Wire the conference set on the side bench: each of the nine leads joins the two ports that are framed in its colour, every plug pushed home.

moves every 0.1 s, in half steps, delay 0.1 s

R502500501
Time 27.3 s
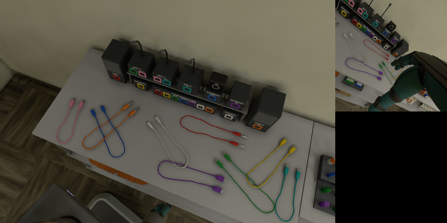C565 R493656255500600500559500581081t513490603i518589604m503590605e410641242

Rm500499500
Ri498500500m500484499
Ri496500500m500463488
Ri496500500m501453468
Ri497500500m502464463
Rm501483472
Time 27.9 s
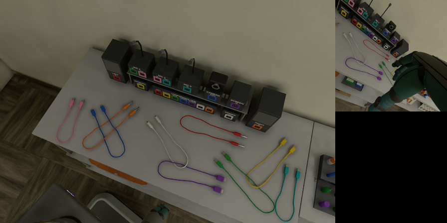C565 R493656255500600500559500581063t513490603i514589604m504541578e410641242

hold
Rm500498494
Rm500500496
B503497506
B512489520
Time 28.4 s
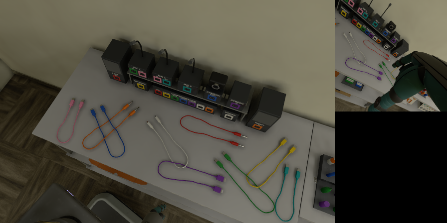C565 R493655255500600500558500581061t513489603i513589604m505537563e410641243

B523479538
B533471553
B537468560
B535469558
B529475549
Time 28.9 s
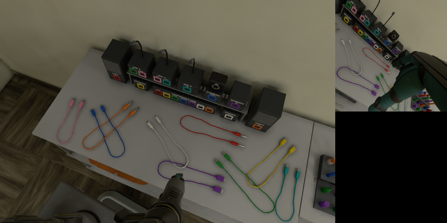C565 R509656278500600500543500590061t513489603i513589604m505537563e429641250

B519483533
B508493514
hold
hold
hold
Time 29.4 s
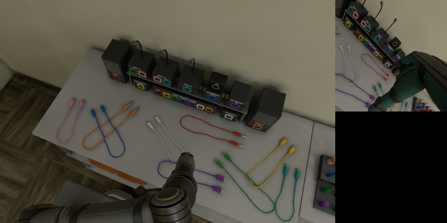C565 R512655285500600500537500593061t513489603i513589604m505537563e434641253

hold
R500512510500502503500t500503501i500497501
R494526519502506506500t500508501i499492501
R490550537507512512500t500511497i500489496
R485572551508516517500t500512493i500488491
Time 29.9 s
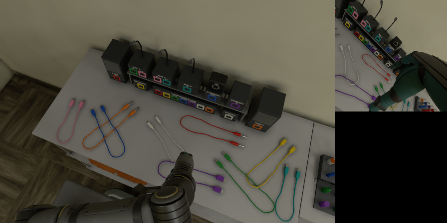C565 R511660288497600502541500591049t513497604i513580605m505537563e432640253

R484590562511518522500t500511488i500489487
R483598568511520522500t500510489i500490490
R481600572512522523500t501511493i501490495
R480600570514522522500t500504499i500499500
R480600570516522521500t500511498i501490497m501500498
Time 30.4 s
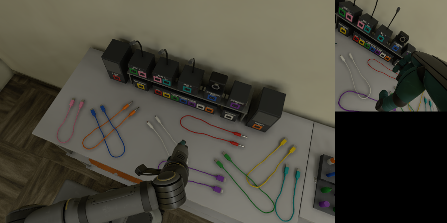C565 R506681304481597512554500584025t513513592i513565592m505537563e428641253

R480602570516522521500t499499499i500497500m501500500
R480602570516524521500t500500498i500497499
R480602570518524521500t500500499i500499500
R481602569517524520500t501510497i502489496m500500498
R481602569519522518500t501500500i500501500m499500500
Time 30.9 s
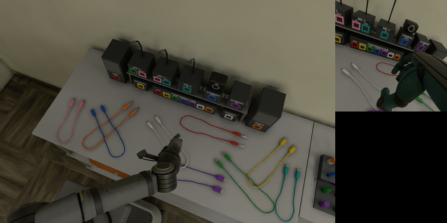C565 R501704320469590529568500573018t513517590i514558590m506537562e432640254

R480602570519522518500t501500500
R480600570520522517500t500497501m500500501
R480600570520522517500
R479598573522522516500
R479586576521522514500
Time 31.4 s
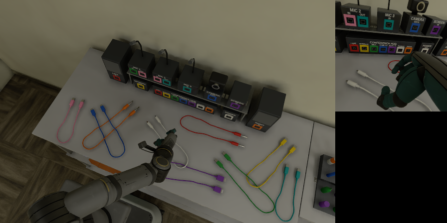C565 R496726336463579548580501561020t514517590i514562591m505537562e444642261

R481572574520520513500
R482550563514516509500
R487530547511512504500
R493512528507508502500
hold
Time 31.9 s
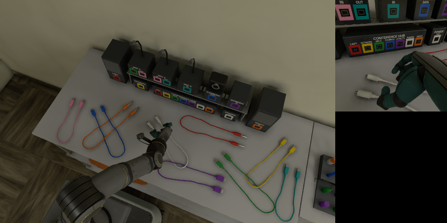C565 R492737349464571560586500551020t514517590i514562591m505537562e453646269

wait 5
R501498502
hold
hold
hold
R499508516503498500500t501505500i501495500e518508504
R498518534505496504500
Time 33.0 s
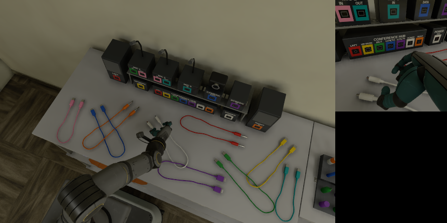C565 R492737350464571561586500550020t514517590i514562591m505537562e454647269

R498530554509494506500t500501500i500499500
R497536562510494507500t500502499i500498499m500500499
R497540552508494504500t500499500i500499500m500499500
R498540531
R500530513503500500500t500503499i500495499m500500499
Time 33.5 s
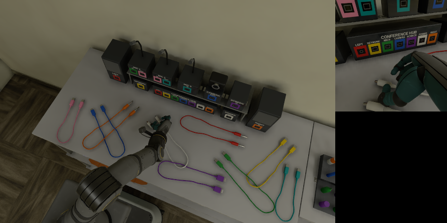C565 R491744361459566563584500554013t514521590i514557591m505536562e463654277

R500520503t500501500i500499500m500501500
R500510500t500504499i501497499m500500499
Rt500500501i500502501m500500501
Rm500500502
hold
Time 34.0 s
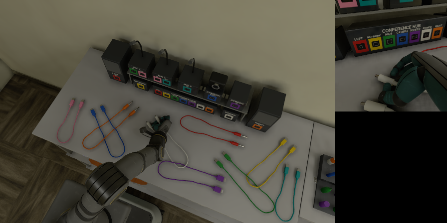C565 R491748362459565564584500554010t514523590i515555591m505537562e464656279

Rt500504500i500496500m500500501
Rt500505500i500495500
hold
Rt500498500i501495500
Ri501495500
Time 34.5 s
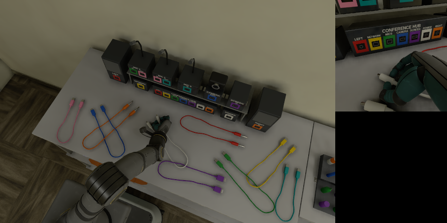C565 R491748362459565564584500554005t515526591i515552591m505537563e464656279

hold
Ri500495500
Ri500495500
hold
Rt500503499i500499499m500500499
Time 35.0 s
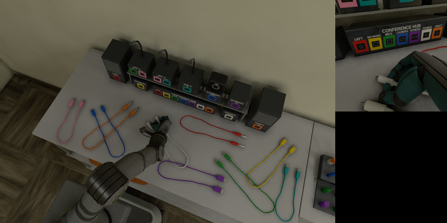C565 R491748362459565564584500554005t514523591i516545592m506537563e464656279

Rt501507498i501497497m500500497
Rt501509496i502494495
Rm500500497
Rt500509496i501491495m500500497
hold
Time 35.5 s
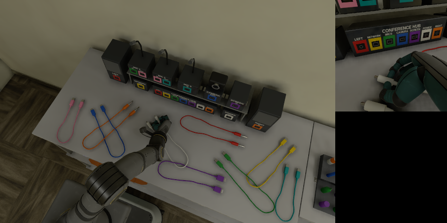C565 R491748362459565564584500554003t515526590i518545592m506537559e464656279

Rt501509496m500500497
Rt501510496i501490494
Rm500500497
Ri502489494
Rm500500498
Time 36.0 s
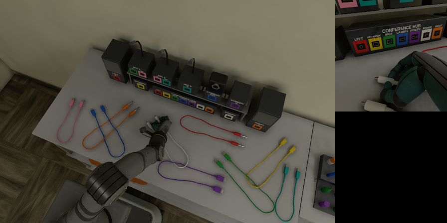C565 R491748362459565564584500554002t514526590i516545592m506537555e464656279

R500502500
Rm500501498
hold
hold
R500494500t502513494i503487491
R500484500
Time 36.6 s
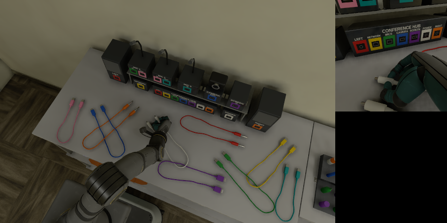C565 R491748362459565564584500554003t514526590i516545593m506538553e464655278

R503462500
R504440499500502500500
R512416496500508500500
R520398493497514500500
R536390488497522500500
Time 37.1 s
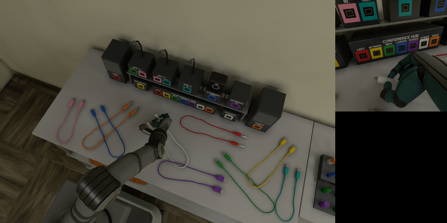C565 R492736361461565565586500552003t514526590i516545593m506538553e457649272

R550388483496526498500
R563394478496526498500
R574400475496528498500
R584410472497528500500
R593424471497528500500
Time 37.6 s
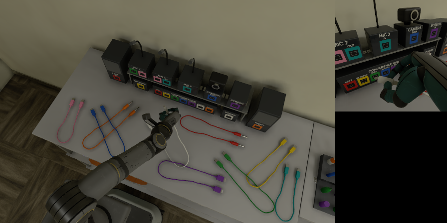C565 R505712357475568569594500534003t514526590i516545593m506538553e447643264

R602444466497528500500
R610464463496528498500
R616484461496528498500
R619500462494528499500
R619516462496528501500
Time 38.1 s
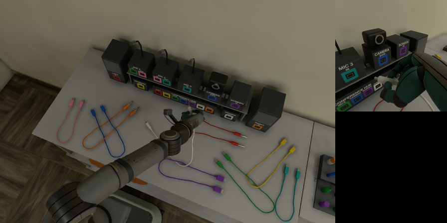C565 R530702349491570571599500513003t514526591i516545593m506538553e451645266

R614532462496528501500
R607548463497528500500
R598562467496528498500
R587580470496528498500
R575594477496528501500
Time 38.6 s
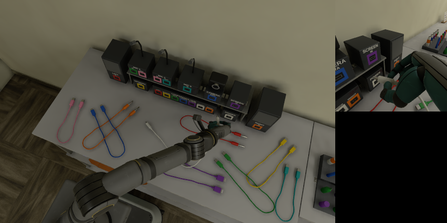C565 R555712341505572569600500492003t514526591i516545593m506538553e463653274

R560602487496528501500
R544600505496528501500
R521596532496528501500
R503584555496526501500
R496562568497520500500
